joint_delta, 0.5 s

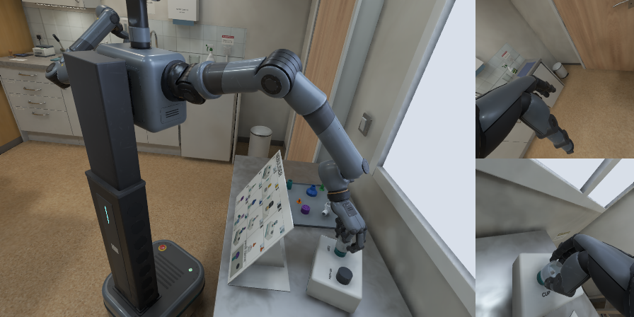R joints 34 113 -100 78 -96 39 -71, 172 -771 940, -1 -2 -100, -45 -89 2, 32, tips 16 21 123, 26 69 124, 6 71 123, -14 43 56. L joints -29 62 67 132 87 -96 11, 343 493 1263, 0 0 -100, -100 0 0, 96, tips 17 13 122, 29 -106 123, 6 -107 125, -18 -107 121. Torso joints 770. Base. Camera -501 -783 1526, 72 47 -50, 59 -81 8

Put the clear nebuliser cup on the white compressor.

R501511503512498503499486t503524493i500489497m500489497r500500500 L500498501498500500497500 B500500500
